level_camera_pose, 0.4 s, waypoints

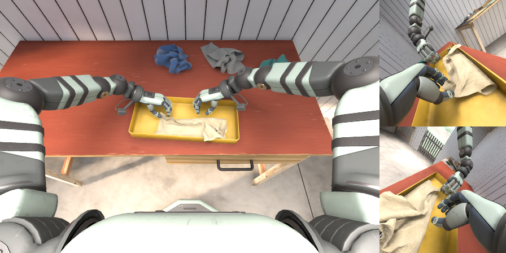R 51 596 378, -21 96 -19, -97 -19 13, 22, tips 13 22 104, 17 56 106, 3 57 105, -11 57 102. L -103 620 380, 31 93 -21, -95 29 -11, 23, tips 13 -21 104, 17 -56 105, 4 -57 105, -10 -57 102. Base. Head 0 62. Camera 1516, 0 88 47, 100 0 0
R513649345479596481403481513022t500500500i500500500m500500500r500500500 L474655345531593479405529489023t500500500i500500500m500500500r500500500 B500500500 E500500

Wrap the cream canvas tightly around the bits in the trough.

R538632356479598503404479516022t500499500i501500501 L479641341543590500410543501022 E501499
